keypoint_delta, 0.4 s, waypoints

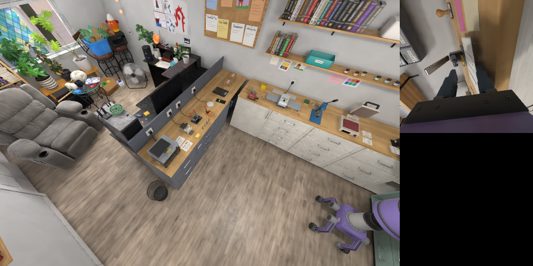R 2263 1353 638, 46 24 86, -13 97 -20, 44. Base. Camera 1501, 0 83 56, 100 0 0

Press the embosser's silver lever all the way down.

R505475515498557494485546470
